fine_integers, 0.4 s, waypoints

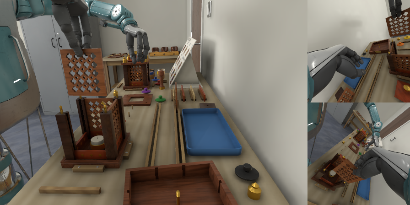R 391 -49 1119, 5 6 -100, 6 100 6, 1, tips 15 38 124, 24 55 125, 7 54 126. L 472 215 1057, 2 -37 -93, -74 62 -26, 17, tips 15 -31 124, 24 -63 125, 7 -62 126. Base. Camera 590 -494 1153, -9 94 -34, 100 8 -5
39100,-4883,111901,947,30936,917,109,1544,3841,12425,2405,5485,12526,671,5415,12572,47200,21490,105739,12031,-27064,5234,1672,1489,-3073,12448,2417,-6254,12532,663,-6237,12563,0,0,0

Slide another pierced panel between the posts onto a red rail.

37157,-5066,108513,-1132,31047,965,0,1619,5130,11983,2187,4803,12285,551,4623,12160,47204,21495,105734,12033,-27067,5227,1640,1487,-3086,12447,2421,-6261,12531,666,-6245,12560,-7,16,-1
